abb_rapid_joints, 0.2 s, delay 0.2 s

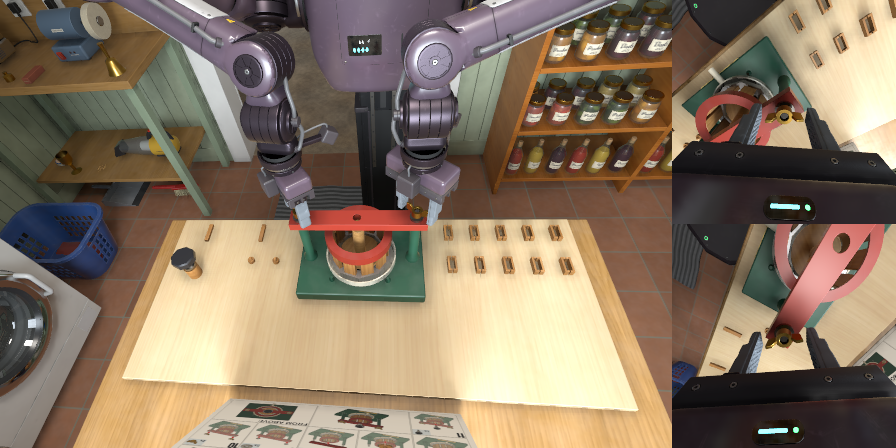R joints 129 39 -128 124 -64 18 -135, 402 -165 203, 0 0 -100, 83 56 0, 54. L joints 115 24 -111 115 -71 17 140, 403 60 203, 0 0 -100, 64 77 0, 54. Torso joints 771. Base. Camera 832 -1 728, -60 -13 -79, -7 99 -11
T_ROB_R: MoveAbsJ [129.1,38.7,-128.1,123.6,-64.2,18.1,-135.4], vmax, fine, tool0;
T_ROB_R: g_MoveTo 53.8;
T_ROB_L: MoveAbsJ [115.5,23.8,-110.7,114.6,-71.4,16.8,139.7], vmax, fine, tool0;
T_ROB_L: g_MoveTo 53.8;
Set_torso [770.8];
Set_base [0.0,0.0,0.0];

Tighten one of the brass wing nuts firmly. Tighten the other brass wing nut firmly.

T_ROB_R: MoveAbsJ [129.3,38.7,-128.1,123.6,-64.1,18.4,-137.3], vmax, fine, tool0;
T_ROB_R: g_MoveTo 4.5;
T_ROB_L: MoveAbsJ [115.2,23.7,-110.4,114.3,-71.8,16.9,141.7], vmax, fine, tool0;
T_ROB_L: g_MoveTo 9.3;
Set_base [0.0,-0.1,0.0];
